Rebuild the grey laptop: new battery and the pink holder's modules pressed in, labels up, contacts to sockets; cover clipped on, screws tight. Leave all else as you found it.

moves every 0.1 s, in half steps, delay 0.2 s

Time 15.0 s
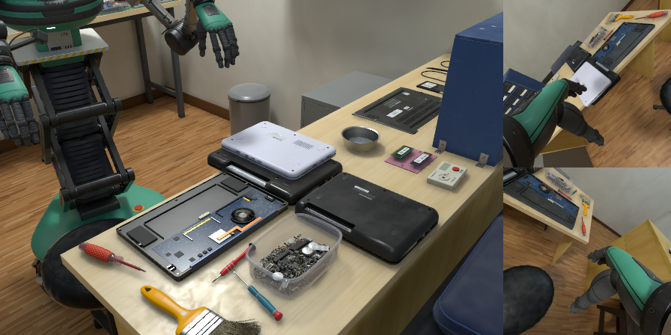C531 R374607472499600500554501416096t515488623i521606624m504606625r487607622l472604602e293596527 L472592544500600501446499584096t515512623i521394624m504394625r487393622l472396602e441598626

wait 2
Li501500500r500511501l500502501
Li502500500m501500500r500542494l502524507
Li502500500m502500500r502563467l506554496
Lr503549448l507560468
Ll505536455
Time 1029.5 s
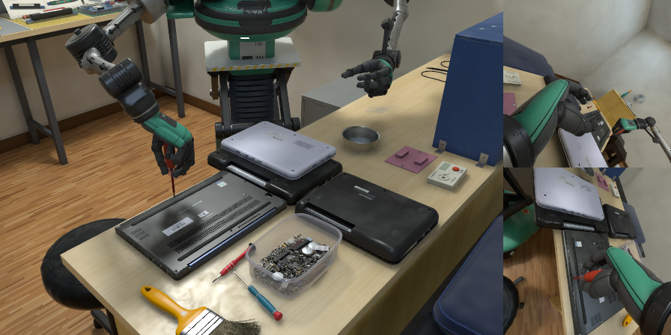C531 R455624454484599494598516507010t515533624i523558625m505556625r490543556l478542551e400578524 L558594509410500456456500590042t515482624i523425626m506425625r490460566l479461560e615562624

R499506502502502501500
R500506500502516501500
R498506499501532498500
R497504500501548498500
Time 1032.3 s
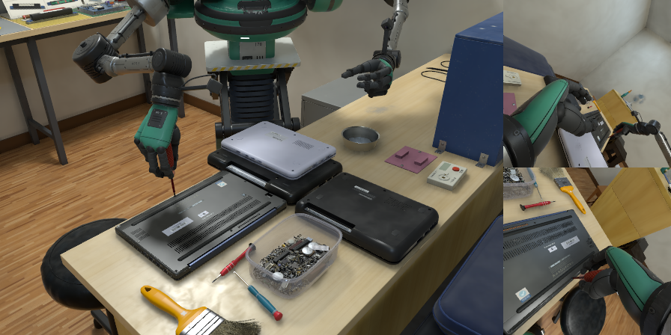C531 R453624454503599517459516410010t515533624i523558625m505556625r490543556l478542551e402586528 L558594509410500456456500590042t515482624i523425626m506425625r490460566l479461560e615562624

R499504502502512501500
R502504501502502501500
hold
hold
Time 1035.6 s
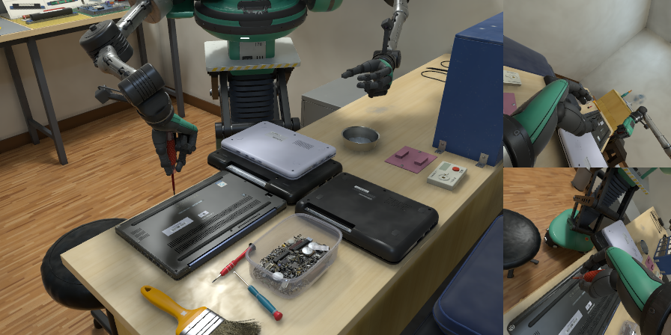C531 R455623455499599483535516592010t515533624i524559625m505556625r490543556l478542551e414573512 L558595508410500456456500590042t515482624i523425626m506425625r490460566l479461560e615562624

R500502500
Rt501516495i498490496
hold
hold
R500500500
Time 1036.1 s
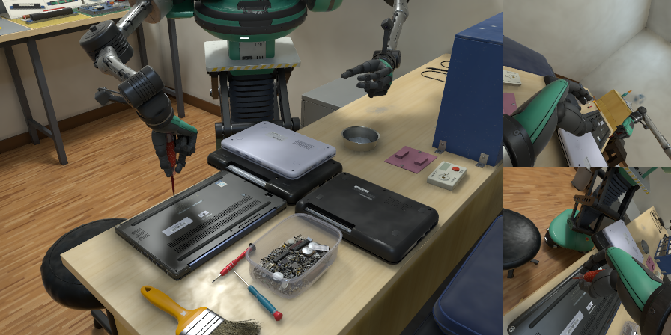C531 R455624455499599483535516592010t515533624i523559625m505556625r490543556l478542551e414573512 L558595508410500456456500590042t515482624i523425626m506425625r490460566l479461560e615562624

R501500498
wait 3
R500502500
R499502502
hold
hold
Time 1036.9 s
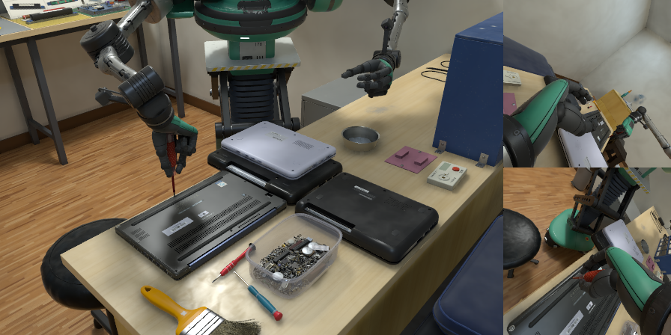C531 R455624455499599483535516592010t515533624i523559625m505556625r490543556l478542551e414573512 L558595508410500456456500590042t515482624i523425626m506425625r490460566l479461560e615562624

hold
R498502499500508500500
R500504497500522500500
R501504498500538500500
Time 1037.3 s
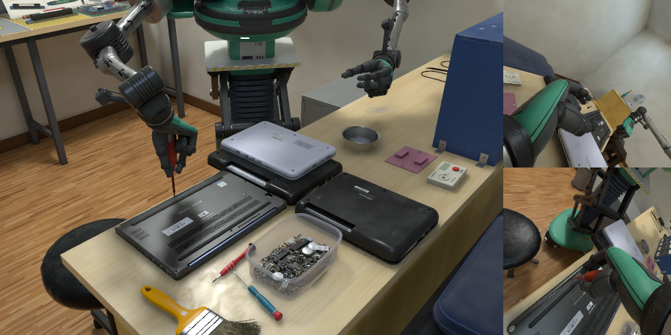C531 R455624455499599483535516592010t515533624i523558625m505556625r490543556l478542551e414573512 L558595509410500456456500590042t515482624i523425626m506425625r490460566l479461560e615562624

R501504498500554500500
R501504498500566500500
R500504497501576498500
R500504497501582498500
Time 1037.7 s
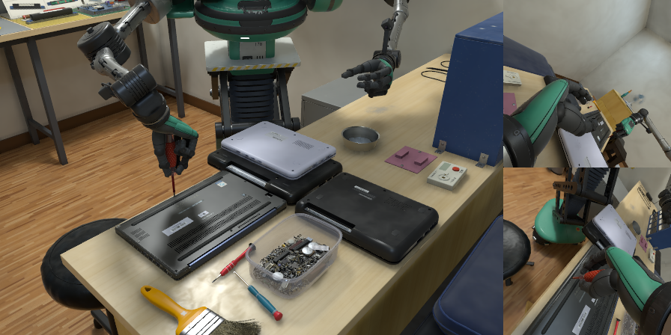C531 R455624455494598484562517577010t515533624i523558625m505556625r490543556l478542551e411575514 L558595509410500456456500590042t515482624i523425626m506425625r490460566l479461560e615562624

R501504498500584500500
R500502500500576500500
R500504500500564497500
R498504499500546497500
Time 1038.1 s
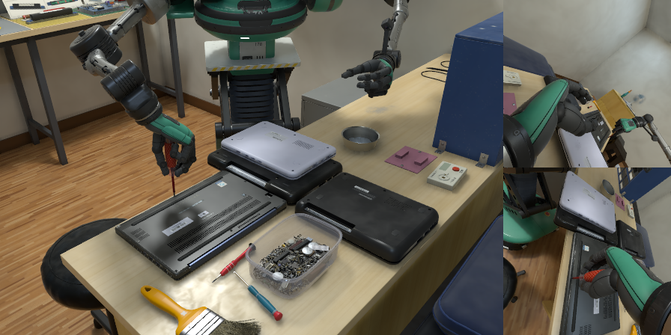C531 R455624454485598490594517530010t515533624i523558625m505556625r490543556l478542551e404578521 L558595509410500456456500590042t515482624i523425626m506425625r490460566l479461560e615562624

hold
R500504500500506500500
hold
hold
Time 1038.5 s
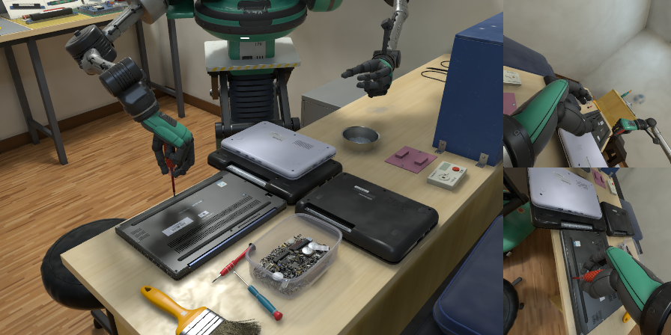C531 R455624454484599493599516505010t515533624i523558625m505556625r490543556l478542551e399579525 L558594509410500456456500590042t515482624i523425626m506425625r490460566l479461560e615562624

R499504502500508500500
R498504499500524500500
R498506499502542501500
R498506499503556500500
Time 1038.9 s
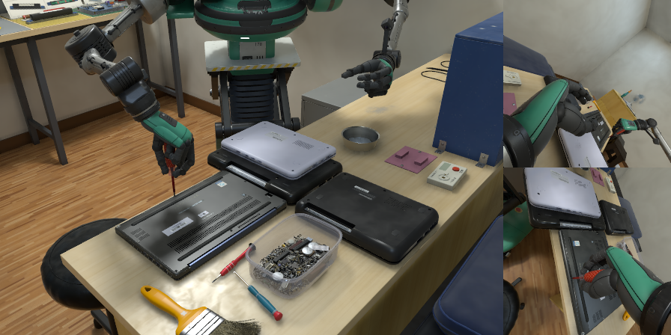C531 R455624454484598494599516500010t515533624i523558625m505556625r490543556l478542551e399579526 L558594509410500456456500590042t515482624i523425626m506425625r490460566l479461560e615562624

R498506499501568498500
R496506499500576500500
R496506499500578500500
R498504499500578500500
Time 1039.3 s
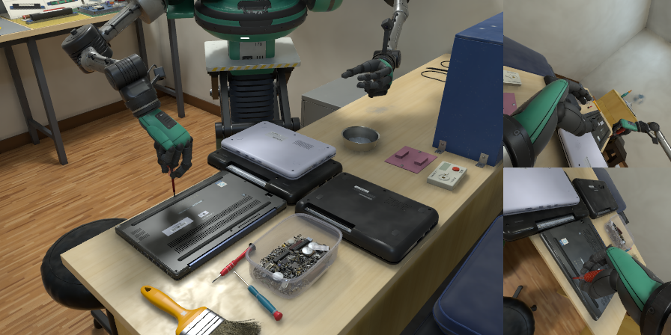C531 R455624454483598502590516460010t515533624i523558625m505556625r490543556l478542551e396579529 L558594509410500456456500590042t515482624i523425626m506425625r490460566l479461560e615562624

R498504499502574501500
R497506500502566501500
R497506500500546500500
R499506502500522500500
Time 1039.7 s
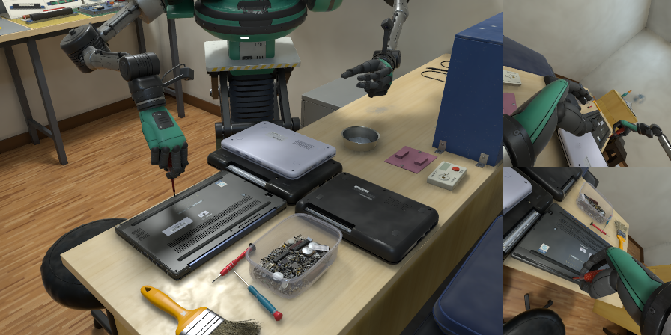C531 R454624454485598510556517419010t515533624i523558625m505556625r490543556l478542551e393580532 L558594509410500456456500590042t515482624i523425626m506425625r490460566l479461560e615562624

hold
R500506500
hold
R500506500501508498500
R499504502501524498500
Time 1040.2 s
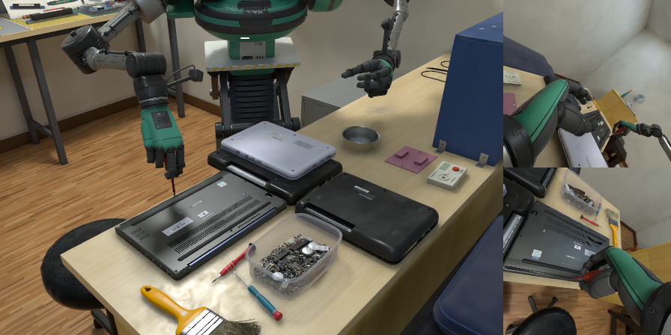C531 R454624454487598512544516411010t515533624i523558625m505556625r490543556l478542551e394581533 L558594509410500456456500590042t515482624i523425626m506425625r490460566l479461560e615562624

R499504502502540501500
R499506502502554501500
R499506502500566500500
R497504503500574500500
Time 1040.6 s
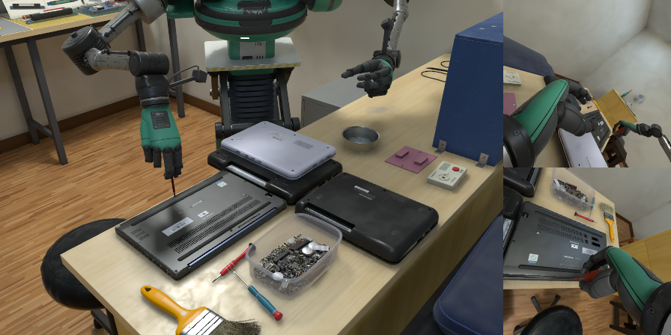C531 R454624454490598514529517406010t515533624i523558625m505556625r490543556l478542551e395582532 L558594509410500456456500590042t515482624i523425626m506425625r490460566l479461560e615562624

R497504503502580501500
R499506502503582500500
R499506502502578501500
R499504502502566501500
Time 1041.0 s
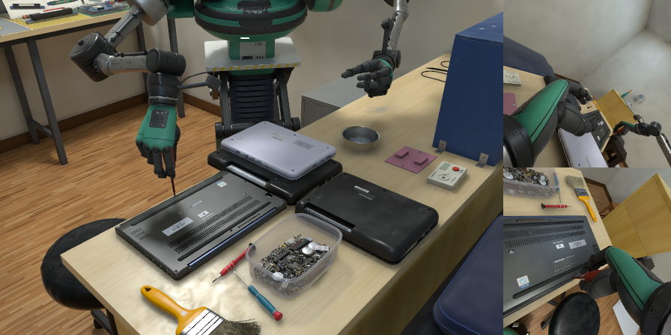C531 R454624454498598517479516404010t515533624i523559625m505556625r490543556l478542551e400586530 L558594509410500456456500590042t515482624i523425626m506425625r490460566l479461560e615562624

R499504502502546501500
R499504502500522500500
Rt503516495i499491497m501495498
hold
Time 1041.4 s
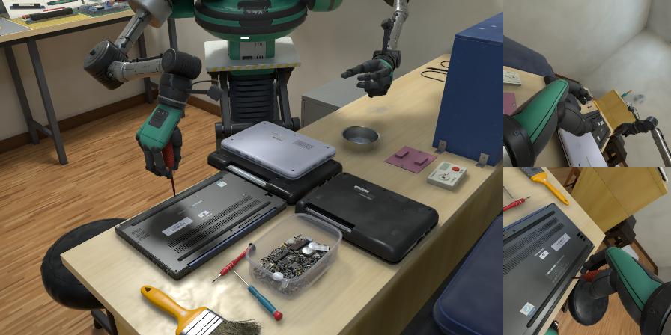C531 R454624455506598517438517423010t515533624i523558625m505556625r490543556l478542551e408589526 L558595509410500456456500590042t515482624i523425626m506425625r490460566l479461560e615562624

hold
R501496498
R503488500500494500500
R503488500500458500500
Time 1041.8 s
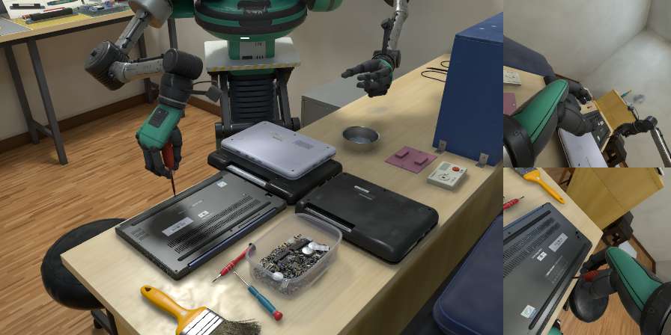C531 R453624455506598516436516425010t516533624i524558625m507556625r490543556l478542551e408590526 L558594509410500456456500590042t515482624i523425626m506425625r490460566l479461560e615562624

R503494500500418500500
R502498501500398500500
R504498501501394498500e446468526
R504500501501392498500
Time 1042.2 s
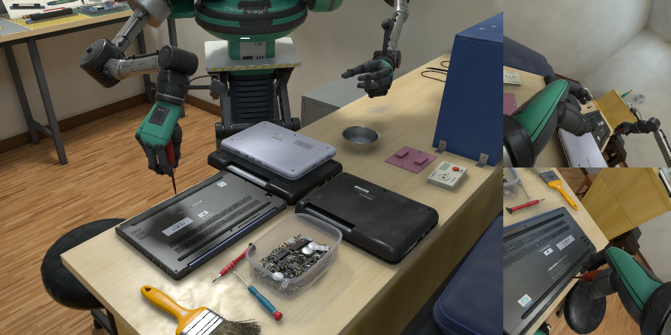C531 R454623455501598518460517410010t516533624i524559625m507556625r490543556l478542551e404588528 L558595508410500456456500590042t515482624i523425626m506425625r490460566l479461560e615562624

R504498501500392497500
R503498503500392497500
R503498503500394497500
R503498503500394497500
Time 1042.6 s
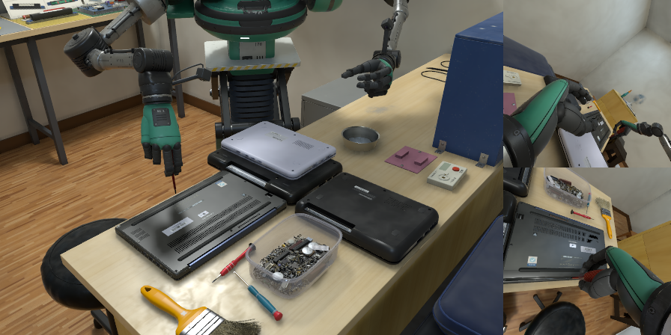C531 R454623455488598515535518408010t516533624i524559625m507556625r490543556l478542551e395582532 L558595508410500456456500590042t515482624i523425626m506425625r490460566l479461560e615562624

R502498501500394497500
R502498501500392497500
R502498501500392497500
R500498503501394498500
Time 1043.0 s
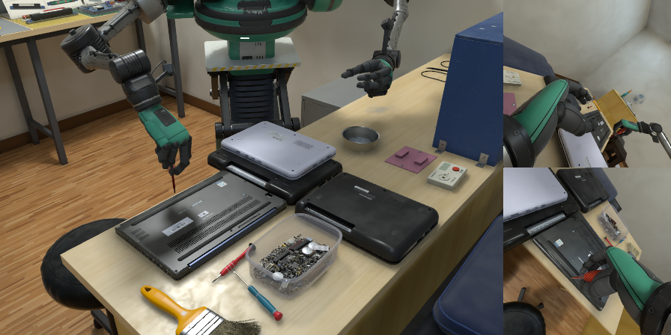C531 R454623455482598503589518459010t516533624i524559625m507556625r490543556l478542551e395579530 L558594509410500456456500590042t515482624i523425626m506425625r490460566l479461560e615562624

R500500503500394500500
R500500503500394500500
R499500502500394500500
R499500502502394501500
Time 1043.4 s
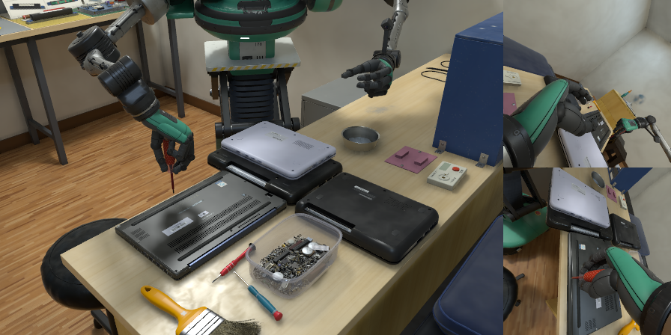C531 R455623455485599491596516524010t516533624i524559625m507556625r490543556l478542551e403578522 L558594508410500456456500590042t515482624i523425626m506425625r490460566l479461560e615562624

R499500502502400501500e539464462
R499500502502436501500
R497498500
R499500502499496502500
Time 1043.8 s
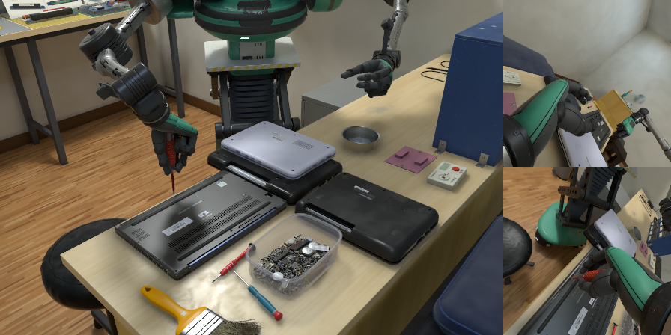C531 R455623455498599484544515588010t516533624i524559625m507556625r490543556l478542551e413574513 L558595508410500456456500590042t515482624i523425626m506425625r490460566l479461560e615562624

hold
hold
R501500498
R503504497
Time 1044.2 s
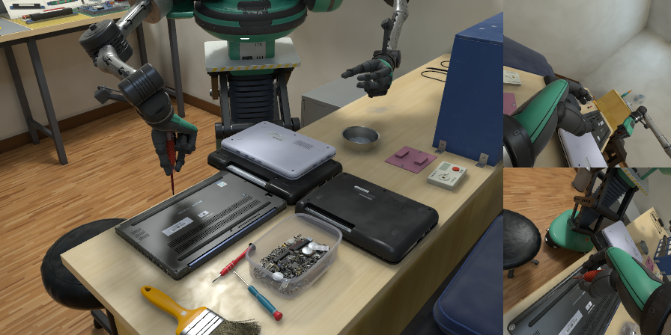C531 R455623455499599483534516593010t516533624i524559625m507556625r490543556l478542551e414572512 L558594508410500456456500590042t515482624i523425626m506425625r490460566l479461560e615562624

R501506498
R500506500
hold
hold
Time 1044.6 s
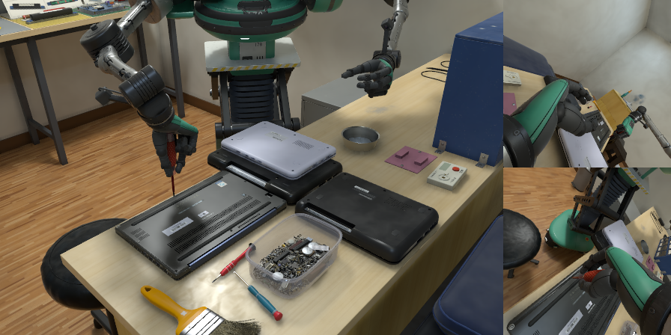C531 R455624455499599483534516593010t516533624i524559625m507556625r490543556l478542551e414573512 L558595508410500456456500590042t515482624i523425626m506425625r490460566l479461560e615562624

R502500501
hold
R502500501
hold
hold
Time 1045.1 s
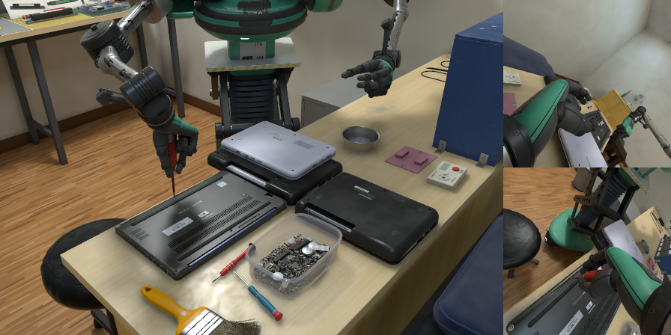C531 R455624455499599483534516592010t516533624i524559625m507556625r490543556l478542551e414573512 L558595508410500456456500590042t515482624i523425626m506425625r490460566l479461560e615562624

hold
R500502500500508500500
R501502498500522500500
R500504497500540500500
R500504497501554498500
R500504497500566500500
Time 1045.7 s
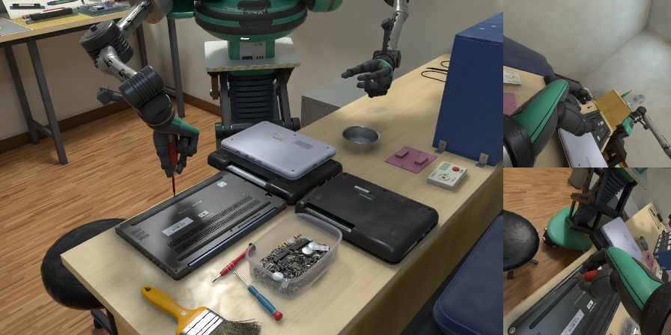C531 R455624455498599483541516590010t516533624i524559625m507556625r490543556l478542551e414573512 L558594509410500456456500590042t515482624i523425626m506425625r490460566l479461560e615562624

R500506497500576500500
R500506497500582500500t503516495m499495497
R498504499500582500500
R498504499500576500500
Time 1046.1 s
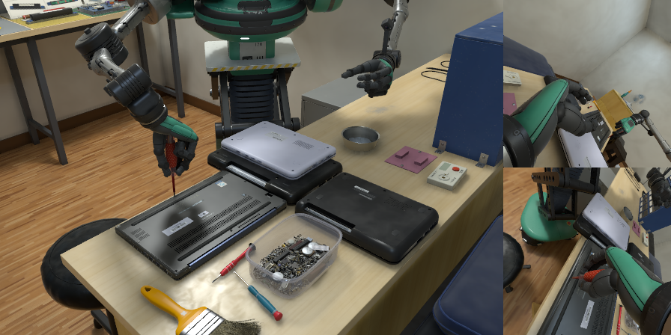C531 R455624454490599486576516562010t516533624i524558625m507556625r490543556l478542551e408576516 L558595509410500456456500590042t515482624i523425626m506425625r490460566l479461560e615562624

R498506499501564498500
R498506499501544498500
R499506502500522500500
R499506502
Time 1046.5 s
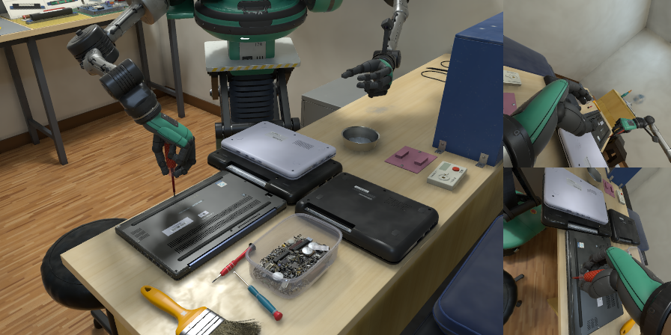C531 R455625454484598493598517514009t516533624i524558625m506555624r490543556l478542551e401578523 L558594509410500456456500590042t515482624i523425626m506425625r490460566l479461560e615562624

hold
hold
R499506502501508498500
R497506500501524498500
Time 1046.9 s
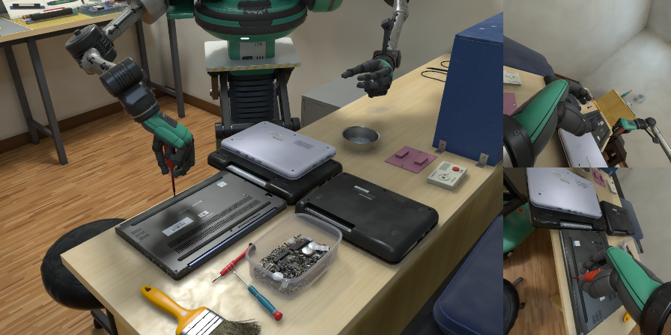C531 R455625454484598494598517505009t516533624i524558625m506555624r490543556l478542551e400578524 L558595509410500456456500590042t515482624i523425626m506425625r490460566l479461560e615562624

R498506499500542500500
R497508500502556501500
R496506499502568501500
R496506499503574500500
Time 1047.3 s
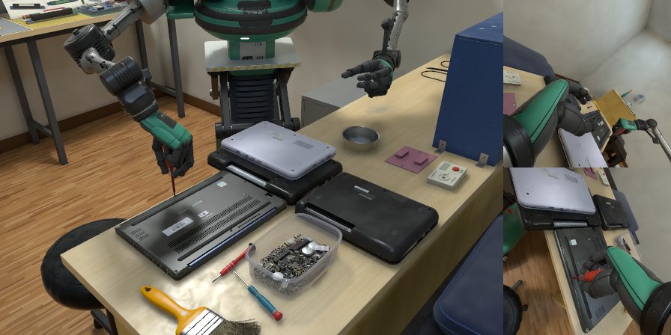C531 R455625454483599497598516489009t516533624i524558625m506555624r490543556l478542551e398578526 L558594509410500456456500590042t515482624i523425626m506425625r490460566l479461560e615562624

R496508499501578498500
R497508500500578500500
R497506500502572501500
R497506500502564501500
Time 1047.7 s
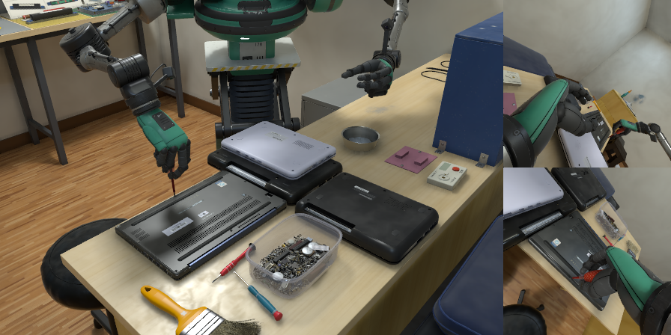C531 R454624453484599506579516442009t516533624i524558625m506555624r490543556l478542551e394579531 L558594509410500456456500590042t515482624i523425626m506425625r490460566l479461560e615562624

R499506502500546500500
R499506502500524500500
hold
hold
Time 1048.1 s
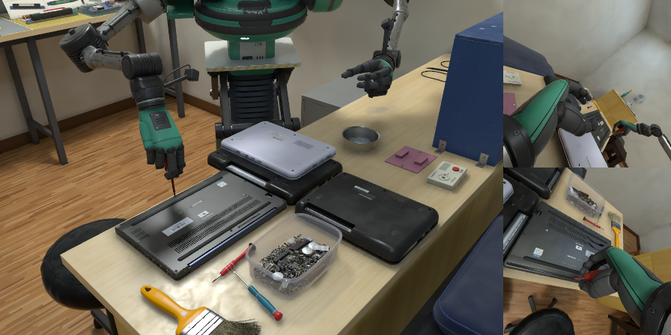C531 R454624454488599512546516413009t516533624i524558625m506555624r490543556l478542551e393580533 L558595509410500456456500590042t515482624i523425626m506425625r490460566l479461560e615562624

R500506500502502501500
R499508502502514501500t502516495m500496498
R499508502500530500500
R497506503500548500500
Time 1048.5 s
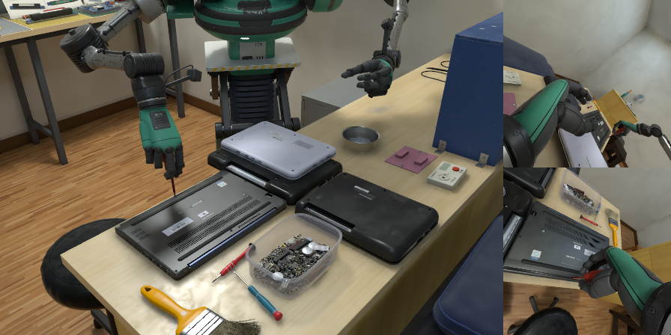C531 R454624454489598513543517411009t516533624i524558625m506555624r490543556l478542551e393580532 L558594509410500456456500590042t515482624i523425626m506425625r490460566l479461560e615562624

R497506503502560501500
R497508503502570501500
R497506503502578501500
R497506503500582500500
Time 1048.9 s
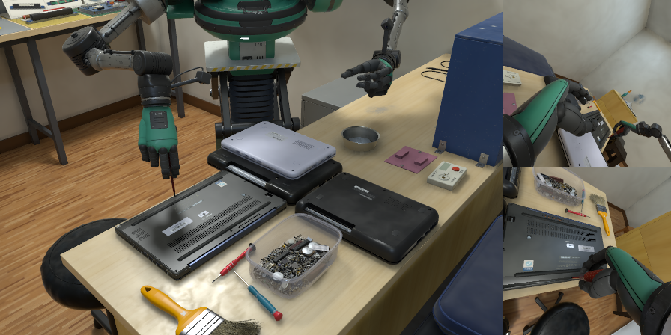C531 R453624454493599516513517402009t516533624i524558625m506556624r490543556l478542551e395582532 L558594509410500456456500590042t515482624i523425626m506425625r490460566l479461560e615562624

R497506503500580500500
R499506504502570501500
R500506503502558501500
R500506503502534501500
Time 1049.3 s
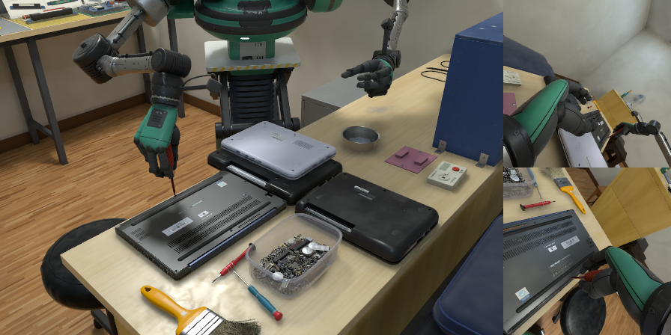C531 R453624455503599517459516410009t516533624i524558625m506556624r490543556l478542551e402587529 L558594509410500456456500590042t515482624i523425626m506425625r490460566l479461560e615562624

hold
hold
R500496500
R500488500502494501500
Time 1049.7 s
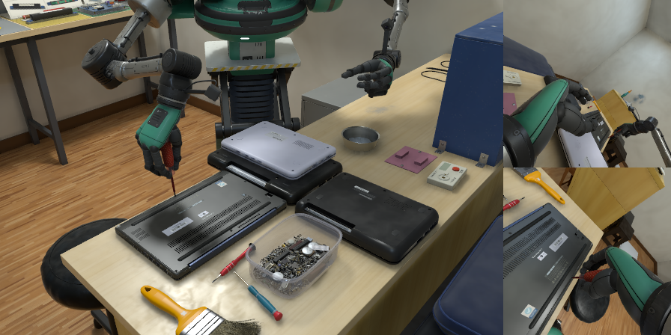C531 R453624455507599516436516425009t516533624i524558625m506556624r490543556l478542551e407589526 L558594509410500456456500590042t515482624i523425626m506425625r490460566l479461560e615562624

R501486498500458500500
R503492500500418500500
R503498500500398500500e445468527
R503500500500394500500
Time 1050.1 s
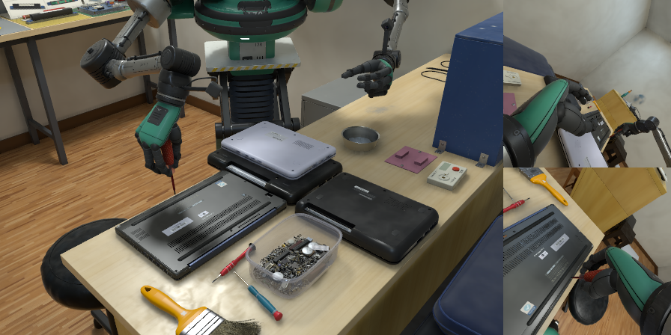C531 R453623455505598517446517418009t516533624i524559625m506556624r490543556l478542551e405588527 L558595508410500456456500590042t515482624i523425626m506425625r490460566l479461560e615562624

R503498500500392500500
R504500501500392497500
R506498499500392497500
R503498500498394499500
